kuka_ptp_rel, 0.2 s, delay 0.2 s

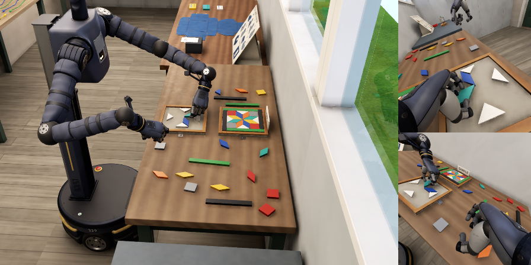R joints -15 53 26 113 83 -72 -4, 421 -381 112, -6 35 -94, 97 26 3, 19, tips 17 23 107, 17 71 107, 6 44 74, -10 40 66, -22 39 59. L joints 63 2 -69 42 101 -75 -56, 545 -63 22, -34 -4 -94, 0 100 -4, 15, tips 18 -26 107, 18 -67 108, 6 -45 66, -10 -42 59, -22 -41 53. Torso joints 732. Base. Camera 689 -1705 1095, -5 81 -58, 100 6 0

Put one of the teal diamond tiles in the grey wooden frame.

R: PTP_REL {A1 0.00, A2 0.01, A3 -0.01, A4 0.05, A5 -0.03, A6 0.00, A7 0.06}
R: GRIP(19.5)
L: PTP_REL {A1 -0.07, A2 -0.13, A3 0.01, A4 -0.24, A5 -0.03, A6 0.06, A7 -0.17}
L: GRIP(0.0)
